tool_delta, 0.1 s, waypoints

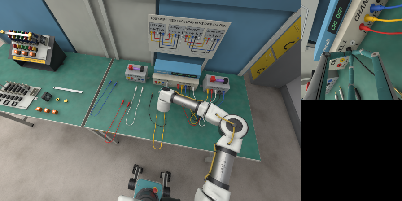R 121 839 584, 16 54 83, -10 84 -53, 2, tips 0 -7 198, 8 3 198, -8 3 199. Base. Camera 888, 0 88 48, 100 0 0

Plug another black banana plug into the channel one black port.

R492489479500501500517t500492501i506505501m494505501 B500500500
